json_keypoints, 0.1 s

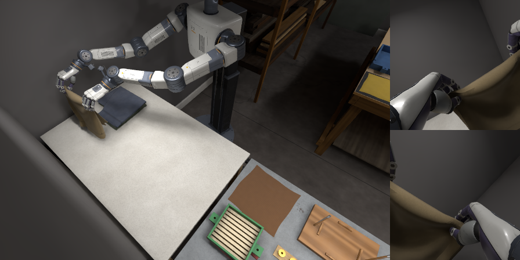R 859 -260 256, 45 12 -88, 85 22 47, 2, tips 16 43 122, 18 61 125, 3 60 126, -12 54 122, -28 55 110. L 797 -64 256, 50 -5 -87, -85 -23 -47, 0, tips 19 -44 123, 29 -59 126, 3 -57 126, -12 -53 120, -28 -53 109. Base. Camera 792 897 1061, -35 -50 -80, -81 59 -2
{"right": {"points": [804.0, -274.1, 361.8, 849.0, -262.2, 250.6, 868.2, -257.3, 261.1], "thumb": [15.7, 42.8, 122.3], "index": [17.8, 60.6, 125.4], "middle": [2.9, 60.0, 125.8], "ring": [-12.4, 53.5, 121.5], "little": [-27.9, 55.3, 109.6]}, "left": {"points": [737.3, -58.7, 360.4, 788.4, -66.6, 251.6, 805.4, -62.1, 261.1], "thumb": [19.3, -44.3, 122.8], "index": [29.3, -59.4, 126.2], "middle": [3.3, -57.2, 125.9], "ring": [-11.7, -53.1, 119.5], "little": [-27.7, -53.1, 109.4]}, "base": [0.0, 0.0, 0.000]}

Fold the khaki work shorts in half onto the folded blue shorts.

{"right": {"points": [801.3, -275.1, 347.7, 847.7, -263.5, 237.2, 864.7, -259.1, 246.6], "thumb": [19.5, 72.3, 106.1], "index": [19.8, 39.7, 117.3], "middle": [4.2, 47.3, 119.8], "ring": [-12.0, 53.6, 122.1], "little": [-27.8, 55.3, 109.6]}, "left": {"points": [733.7, -60.0, 346.2, 785.0, -67.9, 237.6, 802.0, -63.3, 247.1], "thumb": [20.1, -74.8, 105.0], "index": [20.0, -37.7, 117.0], "middle": [4.1, -46.0, 119.8], "ring": [-12.4, -53.5, 119.8], "little": [-27.6, -53.1, 109.4]}, "base": [0.1, 0.0, 0.000]}
